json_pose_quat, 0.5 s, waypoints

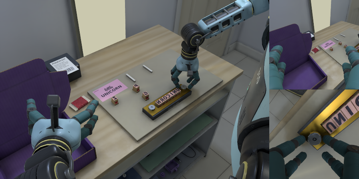R 327 -352 51, 0 0 -100, 92 40 0, 31, tips 18 -24 131, 19 24 131, -19 23 131, -19 -23 131. L 466 165 319, 54 -77 -34, -83 -54 -12, 112, tips 19 66 131, 19 -66 131, -19 -66 131, -19 66 131. Base. Camera 172 415 720, 32 -65 -68, -89 -45 1
{"right": {"position": [0.327, -0.352, 0.051], "rotation": [0.002, -0.547, -0.837, 0.001], "gripper": 0.031, "thumb": [0.018, -0.024, 0.131], "index": [0.019, 0.024, 0.131], "middle": [-0.019, 0.023, 0.131], "ring": [-0.019, -0.023, 0.131]}, "left": {"position": [0.466, 0.165, 0.319], "rotation": [0.230, 0.701, -0.423, 0.526], "gripper": 0.112, "thumb": [0.019, 0.066, 0.131], "index": [0.019, -0.066, 0.131], "middle": [-0.019, -0.066, 0.131], "ring": [-0.019, 0.066, 0.131]}, "base": [0.000, 0.000, 0.000]}

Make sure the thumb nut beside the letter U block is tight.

{"right": {"position": [0.329, -0.351, 0.051], "gripper": 0.021, "thumb": [0.018, -0.018, 0.131], "index": [0.019, 0.019, 0.131], "middle": [-0.019, 0.019, 0.131], "ring": [-0.019, -0.018, 0.131]}}
